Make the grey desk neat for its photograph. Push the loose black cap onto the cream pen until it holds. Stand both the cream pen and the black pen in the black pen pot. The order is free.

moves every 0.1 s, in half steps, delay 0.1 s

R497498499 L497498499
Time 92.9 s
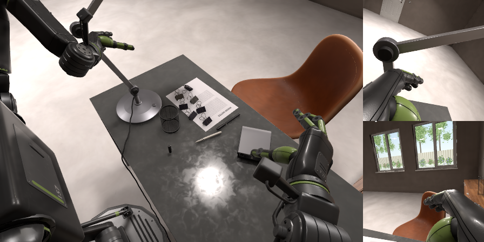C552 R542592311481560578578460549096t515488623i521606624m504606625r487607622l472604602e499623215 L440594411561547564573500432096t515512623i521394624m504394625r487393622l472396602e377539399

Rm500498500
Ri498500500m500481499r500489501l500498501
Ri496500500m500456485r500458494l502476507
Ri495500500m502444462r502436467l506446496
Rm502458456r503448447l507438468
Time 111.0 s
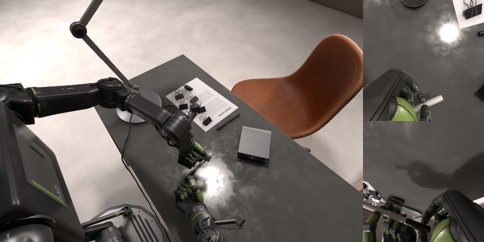C552 R492667324477473594470593519001t516534607i519555608m506545563r490543556l478542551e471651210 L508670338570566472554426461000t519464607i519446609m507455563r490457556l478458551e428624383

hold
R495500498
hold
L498498501500500500500
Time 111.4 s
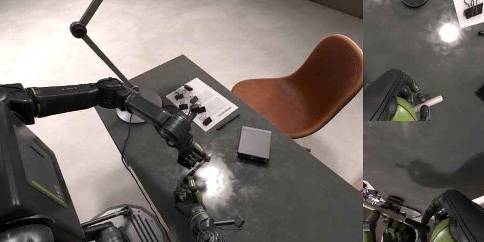C552 R492666324477473593470593519001t517534607i519554608m506545563r490543556l478542551e470650210 L508670338570566472554426461000t519464607i519446609m507455563r490457556l478458551e428624383

hold
hold
hold
L498498501
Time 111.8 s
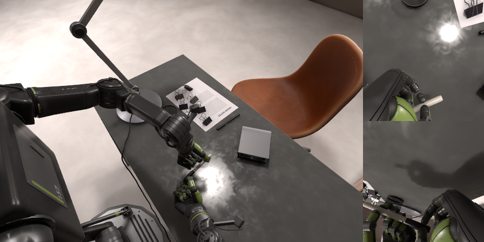C552 R492667324476473593470593519001t517534607i519554608m506545563r490543556l478542551e470650210 L507670338570566472554426461000t519464607i519446609m507455563r490457556l478458551e428624383

hold
hold
hold
Lt501484490
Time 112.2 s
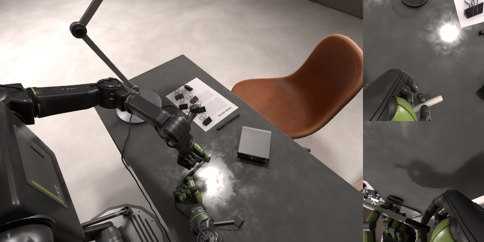C552 R492667324476473593470593519001t517534607i519554608m506545563r490543556l478542551e470650209 L507670338570566472554426461000t519464607i519446609m507455563r490457556l478458551e428624383

Rt504517490i503486490 Lt501492496i502508495
Rt504516491i503487491 Lt500501500i500500501
Rt504515492i503487492 Lt500503500i499498500
Rt503514492i502488492 Lt500505501i499495500
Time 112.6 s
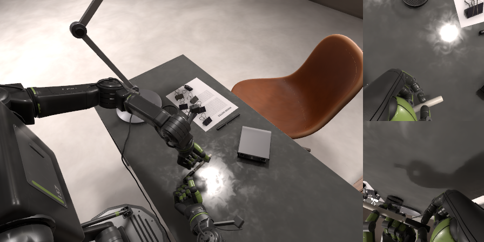C552 R491667324476473593470593519001t517534607i519554608m506545563r490543556l478542551e470650209 L507670338570566472554426461000t518465607i519446609m507455563r490457556l478458551e428624383

Rt503513493 Lt499511500i498486499m500501503r500501502l500501502
Lt499508501i498486499m500501507r500501504l500501503
Rt502511494i501490493 Li499491499m500502507r500503505l501503504
Rt502507497i500493496m500500499 Lt500501499m500500506r500501506l501501505
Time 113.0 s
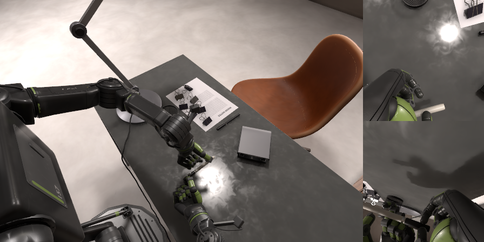C552 R491667324476473593469593519001t518534607i521555608m506545563r490543556l478542551e470650209 L508670338570566472554426461016t518475607i517431608m507457569r490459559l478460554e428624383

Rt502506497i499494496 Lt500500499m500500505r500500504
Rt502507496i499493495 Lr500499504l500500503
Rt502506497i501494496 Lr500500502
Ri501495497 Lr500500502l500500502
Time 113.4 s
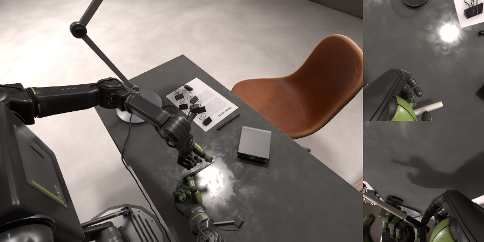C552 R491667324476473593469593519001t519534607i519554608m507545562r490543556l478542551e470650209 L508670338570566472555426461016t518475606i517431608m507457574r490459564l478461558e428624383

L482488504500498500500r500501501
Rt501506498 L460474508501494502500r500501501
L438472505498486505500
L423482492494476512500
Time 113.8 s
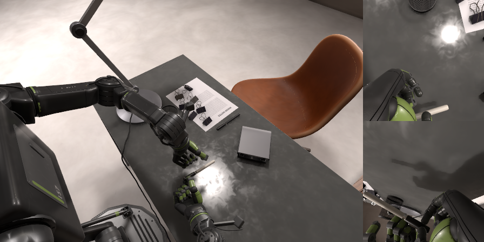C552 R491667324476473593469593519001t519534607i519555608m507545562r490543556l478542551e470650209 L502667339570567474557426463016t518475606i517431608m507457574r490460566l478461559e427624385

R493488512495502504500 L408496484492470515500e479506517
R487474528487506511500 L400506481488470517500e473506522
R482462546479508517500 L393516489483472515500e454522529
R477452560474510524500 L388522498476474514500
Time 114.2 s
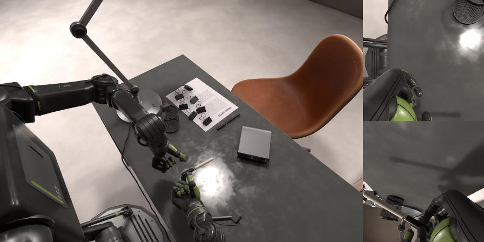C552 R490663329482480596463592512001t519534607i519555608m507545562r490543556l478542551e474649212 L479667336566573484571432484016t518475606i517431608m507457574r490460566l478461559e418627392

R474446566471512527500 L391524512472478511500
R473444568471514527500 L393522527469482508500
R473444568471514527500 L399520539466484507500
R474444570469512528500 L409514550467486505500
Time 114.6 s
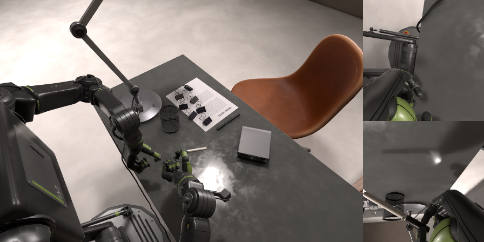C552 R485653343492495600448585500001t519534607i519555608m507545562r490543556l478542551e483649222 L459671340565573478576435507016t518475606i517431608m507457574r490460566l478461559e402632399

R474446570468512526500 L427508551472490502500
R475448572470514525500 L443504547479494503500
R475452574471514527500 L465500532487496502500
R475452574472514529500 L485500514
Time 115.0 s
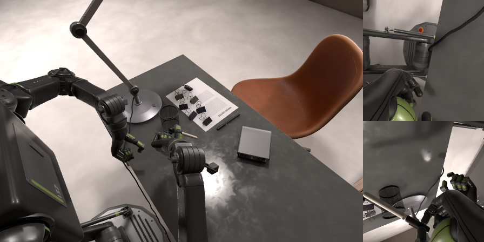C552 R480642361501520598429569487001t519534607i519555608m507545562r490543556l478542551e493645252 L444673350565569469576440525016t518475606i517431608m507457574r490460566l478461559e371628408

R475456574471512527500
R474460576471512527500
R473464577471512527500e506440606
R471468578471514527500t500505497e501434599
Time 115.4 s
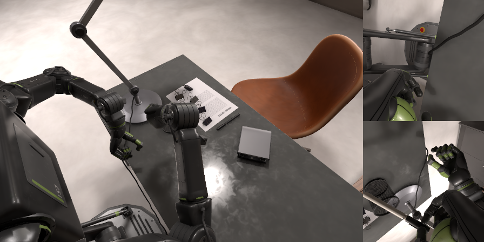C552 R475635376503538592417552481001t519534607i519555608m507545562r490543556l478542551e494638271 L444673351565569469576440525016t518475606i517431608m507457574r490460566l478461559e371628408

R474470581471514527500t500506497i501494496e486438600
R473474582471514527500t500507497i502493496m500500501e472438600
R474482579473512526500t500508496i502492495e474428585
R476490576474512524500t500509495i502491494e474422575
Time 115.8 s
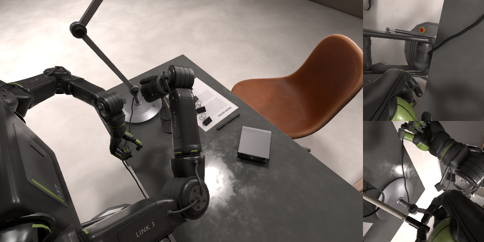C552 R469630394502559581406529481001t519534607i519555608m507545562r490543556l478542551e492625293 L444673351565569469576440525016t518475606i517431608m507457574r490460566l478461559e371628408

R483506561480510518500t501511495i501489493e475436559
R488522544486506513500t501512494i501488492e474462539
R495522522495504507500e484482521
R498510505t501510495i500490493
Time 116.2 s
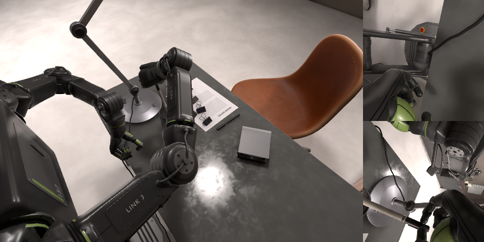C552 R465634406498570571402514483001t518534607i520555608m506545563r490543556l478542551e486611306 L444673351565569469576440525016t518475606i517431608m507457574r490460566l478461559e371628408

Rt500507497i500493496m500500499
Rt501505497i499494496 L498498496
hold
R499498498
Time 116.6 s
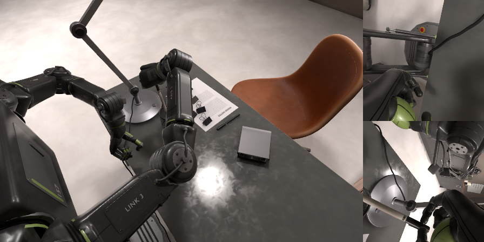C552 R465634406498570572402514484001t518534607i520554608m507545562r490543556l478542551e485611306 L444673351565569469576440525016t518475606i517431608m507457574r490460566l478461559e371628408

hold
L500500496
hold
hold
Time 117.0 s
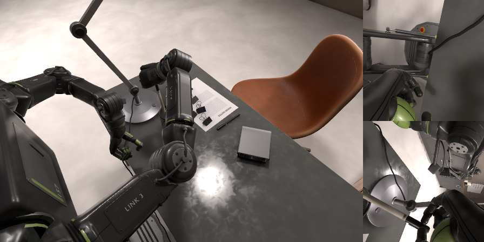C552 R465635406498570572402514484000t518534607i519554608m507545562r490543556l478542551e485611306 L444673350565569469576440525016t518475606i517431608m507457574r490460566l478461559e371628408

hold
hold
hold
hold
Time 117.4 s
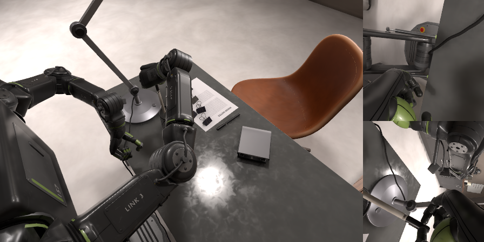C552 R465635406498570572402514484000t518534607i519554608m507545562r490543556l478542551e485611306 L444673350565569469576440525016t518475606i517431608m507457574r490460566l478461559e371628408

hold
hold
hold
R499500498508500503500e508504494
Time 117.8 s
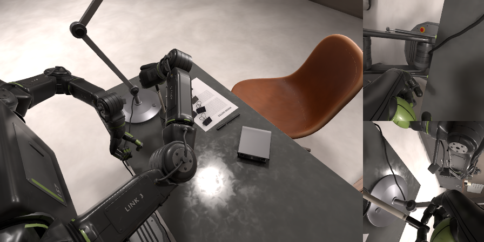C552 R465635406498570572402514484000t518534607i519554608m507545562r490543556l478542551e485611306 L444673350565569469576440525016t518475606i517431608m507457574r490460566l478461559e371628408

R500502500517498503500
R503506501523496502500e517516476
R503506501526496503500e518516473
R504512498529498504500t501506498e518526469
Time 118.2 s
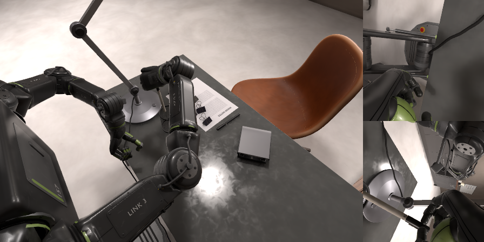C552 R466635407496560580402515484000t518534607i519554608m507545562r490543556l478542551e488613303 L444673350565569469576440525016t518475606i517431608m507457574r490460566l478461559e371628408

R502518495530496503500e513538467
R503526483530496503500e510552460
R503534474529496504500t501506497e503562454
R505546473522496505500
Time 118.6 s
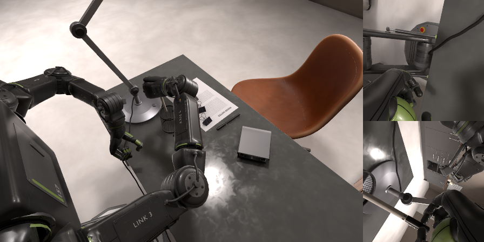C552 R467640406493541591402516485000t518534607i519554608m507545562r490543556l478542551e491621296 L444673350565569469576440525016t518475606i517431608m507457574r490460566l478461559e371628408

R504556480514498502500
R504556489507500501500i500495497
R502548495
R500538496
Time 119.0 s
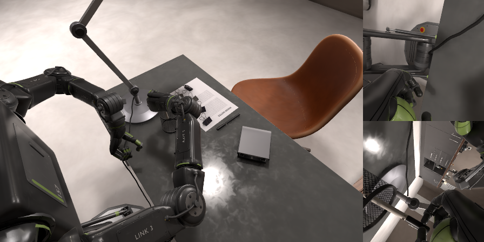C552 R468651403491532594402515486001t518534607i519554608m507545562r490543556l478542551e489632289 L444673350565569469576440525016t518475606i517431608m507457574r490460566l478461559e371628408

R500530496
R502522495
R502518495
R501514497
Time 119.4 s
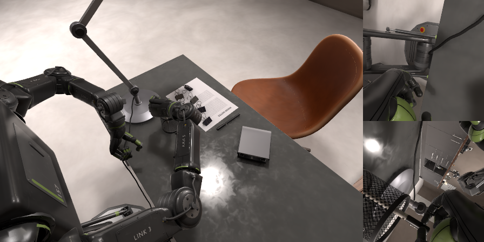C552 R468659402491533594402516486001t518534607i519555608m507545562r490543556l478542551e487635289 L444673350565569469576440525016t518475606i517431608m507457574r490460566l478461559e371628408

R499510498
R501504497
hold
hold
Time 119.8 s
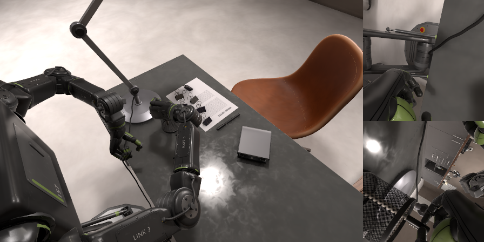C552 R468660402491533594402515486001t518534607i519555608m507545562r490543556l478542551e486636289 L444673350565569469576440525016t518475606i517431608m507457574r490460566l478461559e371628408

hold
hold
hold
R500496496
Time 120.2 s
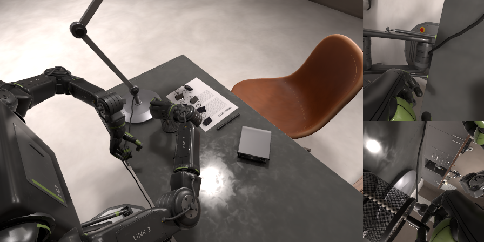C552 R468660402491533594402515486001t518534607i519555608m507545562r490543556l478542551e486636289 L444673350565569469576440525016t518475606i517431608m507457574r490460566l478461559e371628408

hold
hold
hold
Rt500503499i501497498
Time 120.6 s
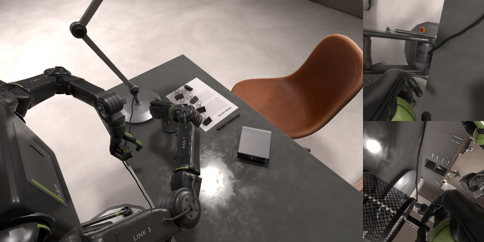C552 R468660402491533594402516486001t518534607i519555608m507545562r490543556l478542551e487636288 L444673350565569469576440525016t518475606i517431608m507457574r490460566l478461559e371628408

Rt499500500i500499500
Rt500498500i500502500
Rt500495500i499504500
Rt500490500i499513499m500499503r500499502l500499501
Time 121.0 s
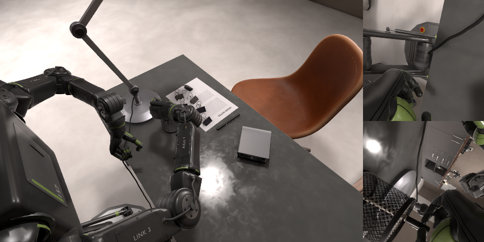C552 R468660402491533594402516486004t518532607i519556608m507545562r490543556l478542551e487636288 L444673350565569469576440525016t518475606i517431608m507457574r490460566l478461559e371628408

Rt499491501i498513500m500498507r500498505l501498505
Rt499496500i499509500m500498507r500499504l501499504
Rm500499507r500498506l501498504
Rm500501505r500499505l500499504
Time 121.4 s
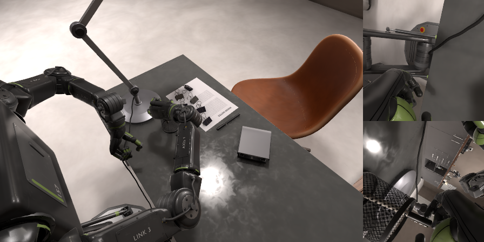C552 R468660402491533594402516486016t517524607i517569608m507543569r490542560l478540555e487636288 L444673350565569469576440525016t518475606i517431608m507457574r490460566l478461559e371628408

Rm500500502l500499504
Rm500501503l500501503
Rr500500502l501500502
R502488486500502500500l501500501
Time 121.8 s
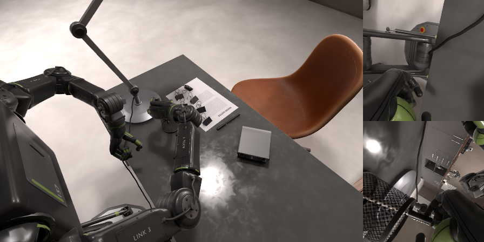C552 R468660402491533594402516486016t517525607i517569608m507543574r490541565l478539559e487636288 L444673350565569469576440525016t518475606i517431608m507457574r490460566l478461559e371628408

R510470464498504501500
R524456453495512504500
R544448457493524508500
R557448471489532510500
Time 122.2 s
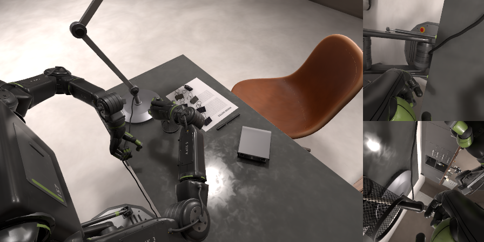C552 R474652394500536593401512495016t517525607i517569608m507544574r490541566l479539560e494634279 L444673350565569469576440525016t518475606i517431608m507457574r490460566l478461559e371628408

R567450483489534510500
R573456494489534510500
R580466500487534511500
R580482501487534511500
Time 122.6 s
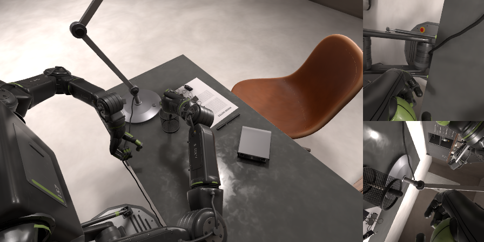C552 R488644392518543588402506516016t517525607i517569608m507544574r490541566l479539560e500629274 L444673350565569469576440525016t518475606i517431608m507457574r490460566l478461559e371628408

R585500502489536510500
R580520501489534510500
R576536501489534510500
R568548503489534510500
